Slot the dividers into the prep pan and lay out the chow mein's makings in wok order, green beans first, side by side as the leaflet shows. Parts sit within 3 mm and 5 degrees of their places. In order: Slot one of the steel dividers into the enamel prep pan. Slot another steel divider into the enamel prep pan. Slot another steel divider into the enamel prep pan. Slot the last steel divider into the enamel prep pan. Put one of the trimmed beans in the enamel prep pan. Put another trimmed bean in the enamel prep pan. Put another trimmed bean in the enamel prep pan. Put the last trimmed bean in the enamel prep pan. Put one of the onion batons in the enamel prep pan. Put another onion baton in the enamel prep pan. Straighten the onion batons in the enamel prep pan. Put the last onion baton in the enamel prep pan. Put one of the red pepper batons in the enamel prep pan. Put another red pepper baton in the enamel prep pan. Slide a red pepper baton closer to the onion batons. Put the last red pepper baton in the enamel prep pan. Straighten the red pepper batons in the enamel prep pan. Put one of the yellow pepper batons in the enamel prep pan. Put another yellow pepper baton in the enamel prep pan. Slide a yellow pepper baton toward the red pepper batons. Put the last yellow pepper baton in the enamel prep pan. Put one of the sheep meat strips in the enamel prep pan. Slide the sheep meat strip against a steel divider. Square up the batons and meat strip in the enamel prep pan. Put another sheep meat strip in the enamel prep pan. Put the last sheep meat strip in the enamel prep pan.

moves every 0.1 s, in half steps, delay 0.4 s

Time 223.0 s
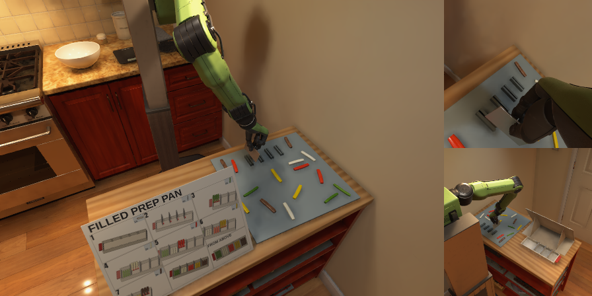C544 R531677435490598484583517553000t515539624i524553626m506553625r490542557e486561416

R501498454509512493500
R501500470507510495500
R500500482504508496500
hold
hold
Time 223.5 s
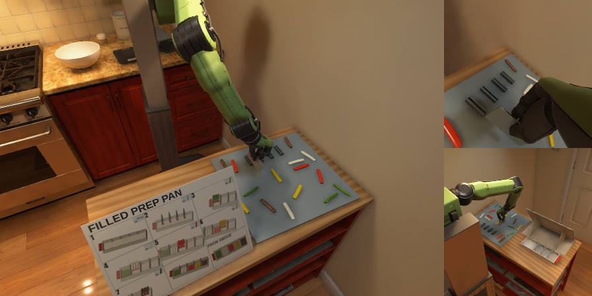C544 R533676420493600497585507552000t515539624i524553626m506553625r490542557e482564416

hold
R500500500
hold
hold
hold
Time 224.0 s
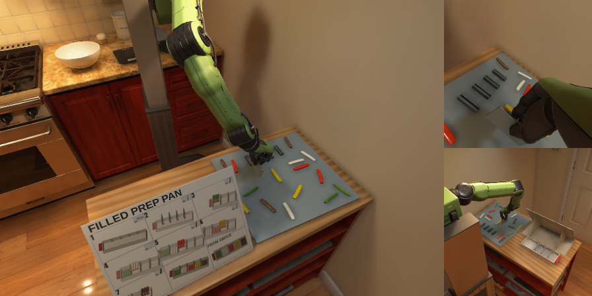C544 R533676417495600501588504548000t515539624i524553626m506553625r490542557e480566416

B497500500
B489500500
B478500500
B467500500
B456500499
R494498499 B448500499
B442500499
B438500499
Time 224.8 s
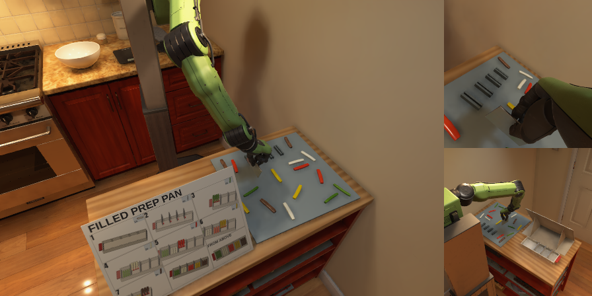C544 R527676415495600500588505548000t515539624i524553626m506553625r490542557e472565414

B435500499
B436500500
B439500500
B444500500
B450500500
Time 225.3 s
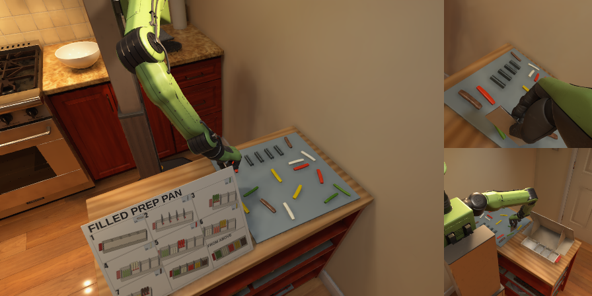C544 R497676406495600500588504548000t515539624i524553626m506553625r490542557e441566405

B459500500
B470500500
B481500500
hold
Ri499494498r499501499
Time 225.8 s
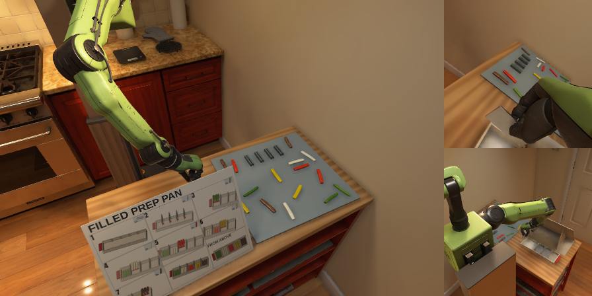C544 R467676398495600501588504548000t515539624i524553626m506553625r490542557e413566397

hold
hold
hold
hold
R500500496498500498500
